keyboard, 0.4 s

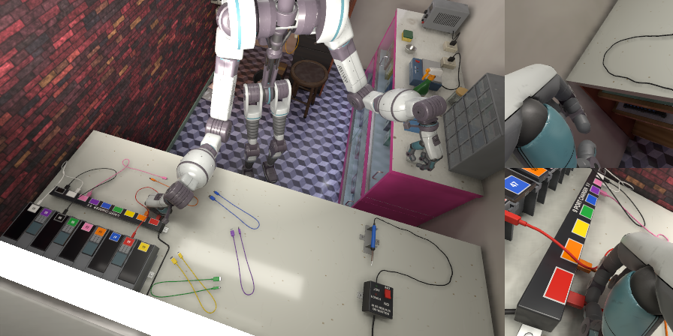R -358 1092 385, -4 99 -10, -92 0 40, 0, tips 24 50 133, 29 65 135, 9 55 82. L 758 900 567, 1 100 0, -54 1 84, 2, tips 24 -42 133, 27 -75 135, 9 -54 93. Base. Camera 1102, 4 86 50, 100 -5 0

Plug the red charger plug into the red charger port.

R> z9 thumb -1 -13 2 index -2 14 3 middle 0 0 7
